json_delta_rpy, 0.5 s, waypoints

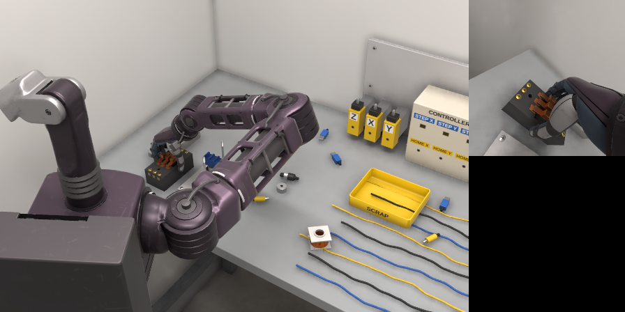R 500 -24 41, 0 0 -100, 49 87 0, 61, tips 13 3 105, 17 77 105, 3 77 105, -11 76 103, -23 77 91. Base. Camera -685 -349 1042, 77 11 -63, 10 -99 -4

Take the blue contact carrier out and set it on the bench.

{"arm": {"position": {"x": -8.7, "y": -48.8, "z": 81.7}, "rotation": {"roll": -0.1, "pitch": 0.0, "yaw": 0.0}, "grip": 0.85, "thumb": {"thumb_x": 0.0, "thumb_y": -4.3, "thumb_z": 0.0}, "index": {"index_x": 0.0, "index_y": 3.4, "index_z": -0.1}, "middle": {"middle_x": 0.0, "middle_y": 3.5, "middle_z": -0.1}, "ring": {"ring_x": 0.0, "ring_y": 4.6, "ring_z": 0.0}, "little": {"little_x": -1.0, "little_y": 3.1, "little_z": -1.4}}}
